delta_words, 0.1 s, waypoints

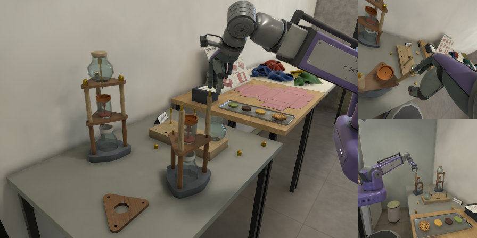R 117 238 800, 0 100 0, -16 0 99, 43, tips 15 19 122, 24 77 123, 6 77 123, -9 31 78, -18 33 70. Base. Camera 587, 1 40 92, 100 -2 0

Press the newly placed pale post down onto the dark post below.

R down 8 tipaway 0 open 1t500500500i500500500m500500500r500500500l500500501 B501500500
